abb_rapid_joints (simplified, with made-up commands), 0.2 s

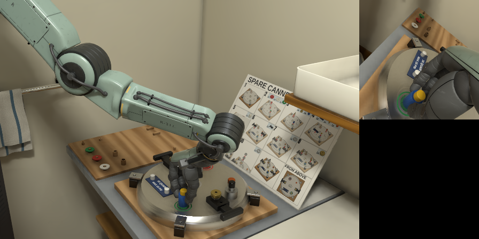R joints 96 37 41 27 -105 -134, 100 -504 91, 1 1 -100, 78 62 1, 14, tips 19 38 148, 31 74 150, 8 69 149, -13 51 67. Torso joints 816. Base. Camera -764 -607 696, 90 13 -41, 15 -99 3
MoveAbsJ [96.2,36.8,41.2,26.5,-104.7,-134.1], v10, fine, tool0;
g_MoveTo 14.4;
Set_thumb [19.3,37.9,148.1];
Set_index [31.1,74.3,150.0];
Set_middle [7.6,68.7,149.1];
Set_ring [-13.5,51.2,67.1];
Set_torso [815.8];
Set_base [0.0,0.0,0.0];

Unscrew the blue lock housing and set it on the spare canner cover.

MoveAbsJ [96.2,36.1,42.6,26.8,-104.3,-132.5], v30, fine, tool0;
g_MoveTo 2.0;
Set_thumb [19.3,36.9,148.1];
Set_index [31.1,75.3,150.0];
Set_middle [7.6,69.7,149.1];
